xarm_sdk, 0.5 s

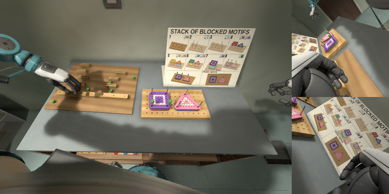R 556 -452 121, 8 9 -99, 71 69 12, 9, tips 18 30 107, 18 64 107, 7 43 74. L 381 413 125, 1 -5 -100, -22 97 -5, 25, tips 15 -27 125, 24 -67 125, 6 -67 125. Base. Head 14 55. Camera 159 17 520, 56 14 -82, 24 -97 0
right.set_servo_cartesian([555.9, -451.9, 121.5, 172.9, -0.4, 134.3])
right.set_gripper_position(83)
right.move_thumb(17.7, 29.5, 106.5)
right.move_index(17.7, 64.4, 107.4)
right.move_middle(6.6, 43.4, 73.9)
left.set_servo_cartesian([380.9, 413.0, 124.9, -177.2, 0.0, -167.2])
left.set_gripper_position(217)
left.move_thumb(15.0, -27.0, 124.9)
left.move_index(24.2, -66.5, 125.4)
left.move_middle(5.9, -66.6, 125.5)
base.move(0.0, 0.0, 0.0)
head.move(14.0, 55.0)

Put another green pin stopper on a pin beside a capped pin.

right.set_servo_cartesian([556.1, -451.6, 121.5, 172.9, -0.4, 134.3])
right.set_gripper_position(84)
right.move_thumb(17.6, 29.5, 106.6)
right.move_middle(6.6, 43.7, 73.5)
left.set_servo_cartesian([362.2, 533.9, 114.0, -179.6, 0.0, -169.4])
left.set_gripper_position(215)
left.move_thumb(15.1, -27.0, 124.9)
left.move_index(24.2, -66.6, 125.4)
left.move_middle(5.9, -66.7, 125.4)
base.move(0.0, 0.2, 0.0)
head.move(13.9, 55.0)
